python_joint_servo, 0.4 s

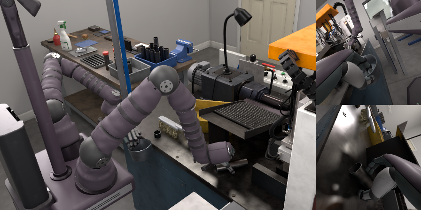R joints 6 36 -31 124 -74 -46 -19, 580 -363 20, 45 -14 -88, 49 87 11, 57, tips 15 6 140, 24 77 140, 6 78 141, -9 32 70, -22 32 63. L joints 63 52 55 134 0 24 -96, 356 82 5, -10 -43 -90, -16 90 -41, 0, tips 16 -35 139, 23 -49 141, 5 -44 139, -12 -45 136, -28 -54 120. Torso joints 582. Camera -284 -1085 986, 50 71 -50, 78 -62 -9
right.servo_j([0.102, 0.627, -0.540, 2.162, -1.296, -0.795, -0.323])
right.gripper.move(0.057)
right.move_thumb(0.015, 0.006, 0.140)
right.move_index(0.024, 0.077, 0.140)
right.move_middle(0.006, 0.078, 0.141)
right.move_ring(-0.009, 0.032, 0.070)
right.move_little(-0.022, 0.032, 0.063)
left.servo_j([1.103, 0.900, 0.963, 2.335, 0.006, 0.416, -1.676])
left.gripper.move(0.000)
left.move_thumb(0.016, -0.035, 0.139)
left.move_index(0.023, -0.049, 0.141)
left.move_middle(0.005, -0.044, 0.139)
left.move_ring(-0.012, -0.045, 0.136)
left.move_little(-0.028, -0.054, 0.120)
torso.move(0.582)

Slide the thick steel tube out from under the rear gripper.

right.servo_j([0.106, 0.635, -0.539, 2.149, -1.312, -0.794, -0.311])
right.gripper.move(0.055)
right.move_thumb(0.015, 0.009, 0.140)
right.move_index(0.024, 0.075, 0.140)
right.move_middle(0.006, 0.076, 0.141)
right.move_little(-0.022, 0.032, 0.062)
left.servo_j([1.104, 0.901, 0.964, 2.334, 0.006, 0.417, -1.677])
left.move_thumb(0.011, -0.066, 0.125)
left.move_index(0.019, -0.033, 0.133)
left.move_middle(0.005, -0.039, 0.136)
left.move_ring(-0.011, -0.040, 0.134)
left.move_little(-0.028, -0.051, 0.119)
